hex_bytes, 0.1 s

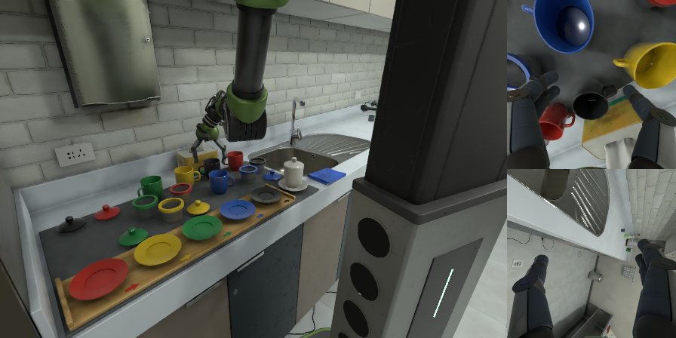R 510 229 1047, 17 52 83, 11 -85 51, 126, tips 0 -75 146, 12 74 147, -12 74 147. L -183 364 962, 1 100 -1, -100 1 -2, 94, tips 0 56 145, 12 -55 146, -12 -55 146. Base. Camera 482, 0 39 92, 100 1 0

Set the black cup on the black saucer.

80080080080080080000080080080080080080080080080077980C7FD80080080040B800800800800800800800800800800800800
